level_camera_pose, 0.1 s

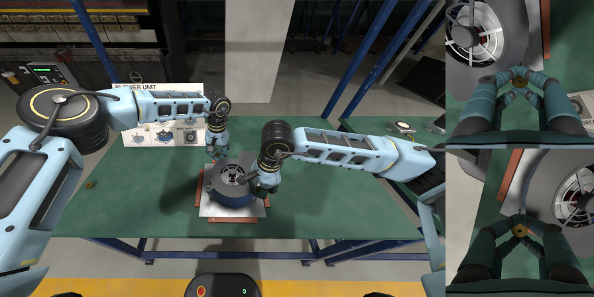R 119 441 239, 0 100 0, -45 0 89, 0, tips 20 -3 130, 19 5 130, -19 4 130, -19 -2 130. L -19 440 389, 0 100 0, -98 0 22, 0, tips 19 2 129, 19 -5 131, -19 -1 130, -19 5 131. Base. Head 0 46. Camera 550, 0 72 69, 100 0 0
R530610310500600500455500589000t500500500i500500500m500500500r500500500 L495610347500600500402500522000t500500500i500500500m500500500r500500500 B500500500 E500500

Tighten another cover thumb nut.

R530610310500600500519500598000t499526481i500462467m500462467r500538466 L495610347500600499438500578000t499473479i500542459m500538463r500459462 E501500
